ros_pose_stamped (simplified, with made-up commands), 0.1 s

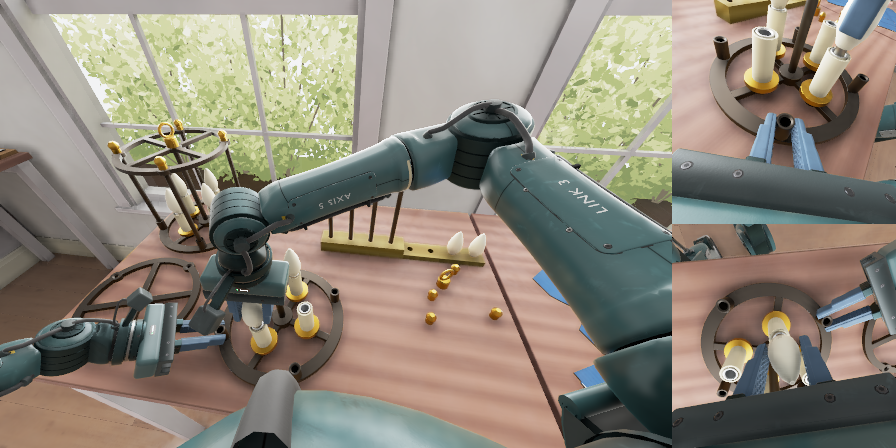R 353 75 123, 3 14 -99, 21 97 14, 37. L 383 163 33, 16 -85 -50, -98 -18 0, 20. Base. Camera 112 -17 513, 74 -16 -66, -21 -98 0
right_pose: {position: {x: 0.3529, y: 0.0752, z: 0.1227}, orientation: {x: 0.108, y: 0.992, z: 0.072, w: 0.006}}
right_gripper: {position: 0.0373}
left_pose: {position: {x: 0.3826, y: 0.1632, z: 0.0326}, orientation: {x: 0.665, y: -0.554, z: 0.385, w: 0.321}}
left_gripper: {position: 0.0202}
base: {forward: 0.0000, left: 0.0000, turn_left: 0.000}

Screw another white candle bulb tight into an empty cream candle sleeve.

right_pose: {position: {x: 0.3533, y: 0.0752, z: 0.1227}, orientation: {x: 0.287, y: 0.955, z: 0.070, w: 0.019}}
right_gripper: {position: 0.0266}
left_pose: {position: {x: 0.3827, y: 0.1632, z: 0.0326}, orientation: {x: 0.665, y: -0.553, z: 0.386, w: 0.320}}
left_gripper: {position: 0.0156}
base: {forward: 0.0002, left: 0.0000, turn_left: 0.000}
